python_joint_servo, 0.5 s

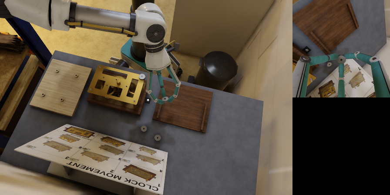R joints 60 87 -79 124 -133 66 -89, 441 -439 124, 44 -25 -86, 62 -61 49, 18, tips 0 -15 199, 14 8 199, -13 8 199. Torso joints 517. Base. Camera 573 -717 872, -23 30 -93, 79 61 0
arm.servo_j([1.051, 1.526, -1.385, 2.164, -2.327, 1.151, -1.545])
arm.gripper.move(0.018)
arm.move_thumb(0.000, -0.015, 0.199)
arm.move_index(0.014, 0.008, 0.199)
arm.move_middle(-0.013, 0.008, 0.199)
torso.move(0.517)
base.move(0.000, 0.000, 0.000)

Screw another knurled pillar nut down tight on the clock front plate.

arm.servo_j([1.046, 1.617, -1.358, 1.862, -1.690, 1.236, -2.655])
arm.gripper.move(0.003)
arm.move_thumb(0.000, -0.004, 0.196)
arm.move_index(0.000, 0.000, 0.194)
arm.move_middle(0.002, -0.002, 0.194)
